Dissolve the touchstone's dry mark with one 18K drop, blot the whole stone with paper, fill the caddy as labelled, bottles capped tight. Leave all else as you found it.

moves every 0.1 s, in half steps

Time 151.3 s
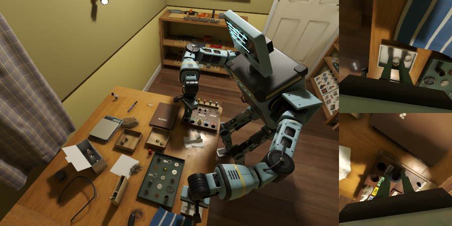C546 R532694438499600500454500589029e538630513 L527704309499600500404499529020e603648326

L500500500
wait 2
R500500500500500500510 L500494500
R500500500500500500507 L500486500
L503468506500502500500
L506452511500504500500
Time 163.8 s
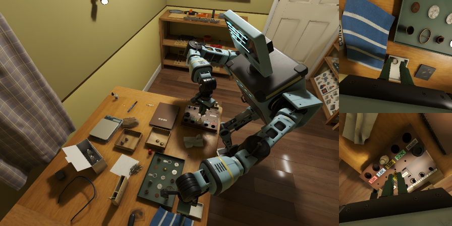C546 R553687432499600499432500573011e540623508 L517698306500600500529500596024e587645341

R494504497
R496504499
R499504499
R500508500
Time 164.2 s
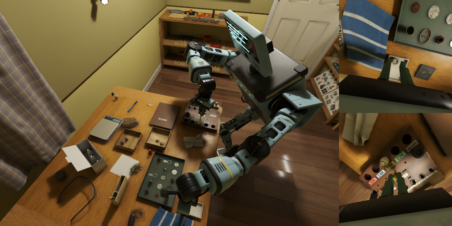C546 R552688432499600499432500573011e540624507 L517698306500600500529500596024e587645341

R500510500
R500510500
R500510500
R500510500
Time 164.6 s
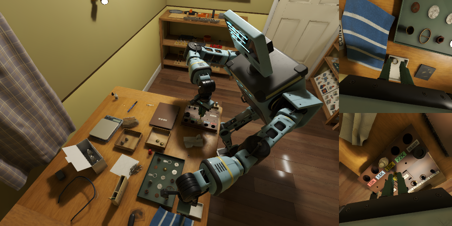C546 R552690432499600499432500573011e540625507 L517698306500600500529500596024e587645341

R500510500
R500512500
R500510500
R500506500
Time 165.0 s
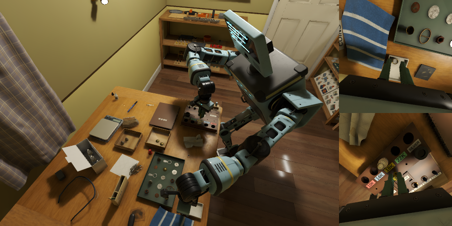C546 R552692432499600499432500573011e539626507 L517698306500600500529500596024e587645341

hold
hold
hold
L500500500500498500486
hold
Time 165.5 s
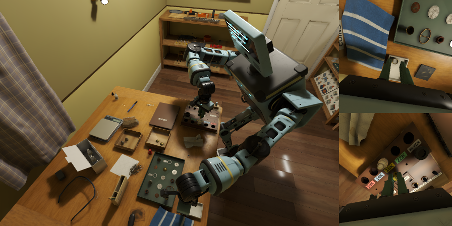C546 R552692432499600499432500573011e539627507 L517698306500600500529500596024e587645341

hold
hold
L500502500
L501504499
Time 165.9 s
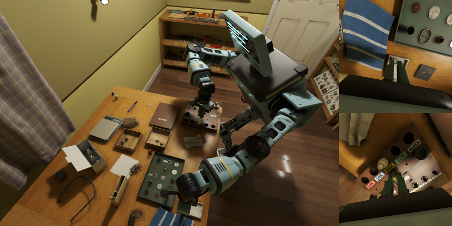C546 R552692432499600499432500573011e539627507 L517698306500600500528500596009e587645341

L504508498
L504510498
L504510498
L504510498
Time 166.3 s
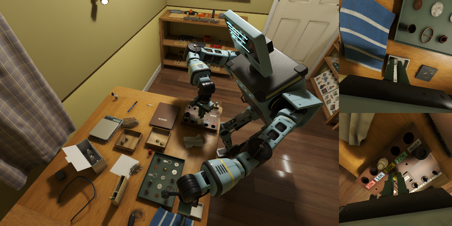C546 R552692432499600499432500573011e539627507 L518701306500600500528500596009e588647339

L504510498
L503512500
L500510500
L500508500
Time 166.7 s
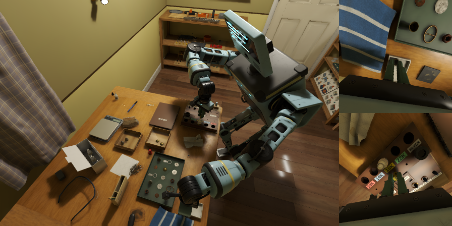C546 R552692432499600499432500573011e539627507 L519703306500600500528500596009e589648338

L499506501
L500506500
L500506500
L500506500
L500500500
hold
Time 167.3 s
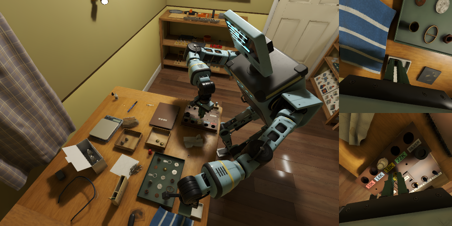C546 R552692432499600499432500573011e539627507 L519704306500600500528500596009e589648338

hold
hold
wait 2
L500502500500502500500
hold
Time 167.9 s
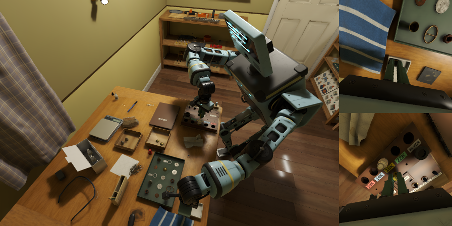C546 R552692432499600499432500573011e539627507 L519704306500600500528500596009e589648338

L503502506
L503502511
L505502513
L503502514
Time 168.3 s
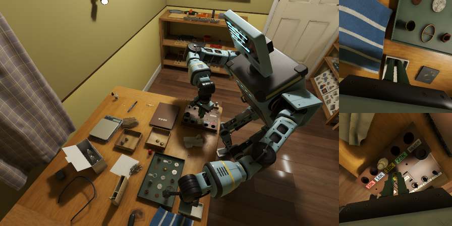C546 R552692432499600499432500573011e539627507 L519704308500600500529500596009e592649335

L503502508
hold
L500500497
L498496496
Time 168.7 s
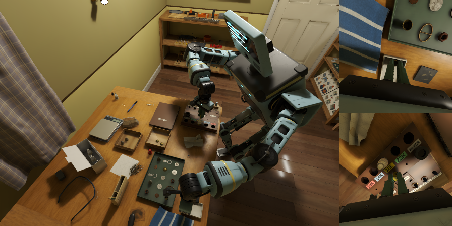C546 R552692432499600499432500573011e539627507 L520704309500600500529500596009e593649334

hold
hold
hold
L501494499500500500518
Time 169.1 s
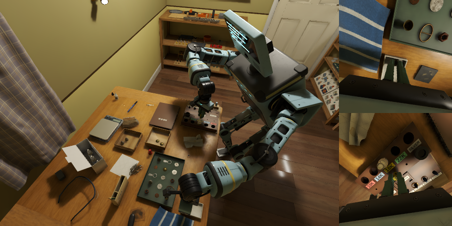C546 R552692432499600499432500573011e539627507 L520703308500600500529500596009e592649335

L501490499
hold
hold
hold
L503504500
